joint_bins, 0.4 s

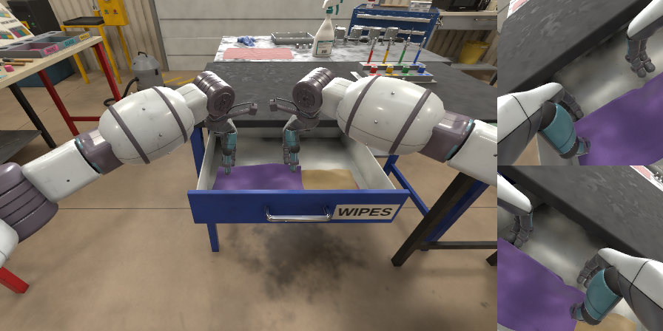R joints 113 37 -78 87 68 -83 50, 837 -136 764, -37 1 -93, 93 0 -37, 47, tips 21 24 153, 30 91 154, 6 91 155. L joints 105 28 -67 86 58 -91 50, 835 65 756, -37 0 -93, -93 1 37, 46, tips 21 -25 153, 30 -91 155, 6 -92 154. Torso joints 276. Base. Head 0 40. Camera 264 0 1234, 77 0 -64, 0 -100 0

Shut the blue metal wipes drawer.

129 129 129 130 128 127 129 99 128 128 128 128 128 128 128 128 128 129 128 129 129 129 126 128 99 128 128 128 128 128 128 128 128 128 128 128 128 128 128 128
